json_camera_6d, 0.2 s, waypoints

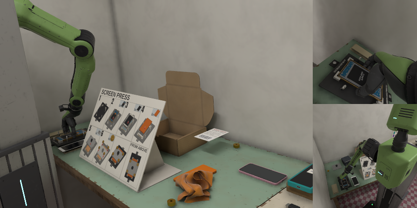R -415 145 1563, 7 97 23, -62 -14 77, 63, tips 16 4 124, 24 83 125, 6 83 124, -10 43 55. Base. Camera 528, -10 -96 -26
{"arm": {"position": [-0.415, 0.145, 1.563], "rotation": [-0.780, 0.201, -0.592, -0.621, -0.140, 0.771], "gripper": 0.063, "thumb": [0.016, 0.004, 0.124], "index": [0.024, 0.083, 0.125], "middle": [0.006, 0.083, 0.124], "ring": [-0.010, 0.043, 0.055]}, "base": [0.000, 0.000, 0.000]}

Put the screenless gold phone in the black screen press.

{"arm": {"position": [-0.415, 0.147, 1.563], "rotation": [-0.782, 0.199, -0.590, -0.618, -0.126, 0.776], "gripper": 0.067, "thumb": [0.016, 0.002, 0.124], "index": [0.024, 0.086, 0.125], "middle": [0.006, 0.086, 0.124], "ring": [-0.010, 0.043, 0.055]}, "base": [0.000, 0.000, 0.001]}
